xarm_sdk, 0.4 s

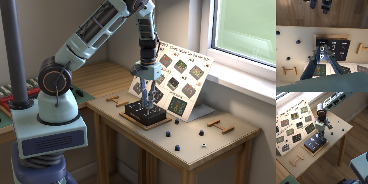R 438 192 903, 0 0 -100, -57 82 0, 16. Base. Camera -163 -1256 1650, 33 85 -41, 93 -36 0
arm.set_servo_cartesian([437.7, 192.4, 903.0, 179.9, 0.3, -145.0])
arm.set_gripper_position(100)
base.move(0.0, 0.0, 0.0)

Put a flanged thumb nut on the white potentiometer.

arm.set_servo_cartesian([437.7, 192.4, 901.4, 179.9, 0.4, -143.3])
arm.set_gripper_position(53)
base.move(0.1, 0.1, 0.0)
